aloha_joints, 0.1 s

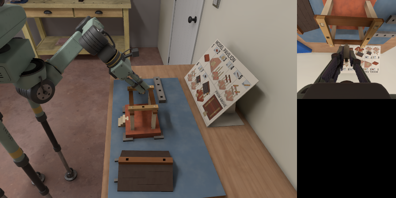R joints -55 113 56 126 91 95 -79, 669 -86 236, 64 3 -77, -5 100 0, 15. Torso joints 602. Base. Camera 614 -676 670, 11 76 -65, 99 -11 3
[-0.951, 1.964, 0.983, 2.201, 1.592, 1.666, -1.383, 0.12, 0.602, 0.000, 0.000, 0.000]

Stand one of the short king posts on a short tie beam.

[-0.828, 2.000, 1.023, 2.176, 1.604, 1.670, -1.457, 0.00, 0.603, 0.000, 0.000, 0.000]
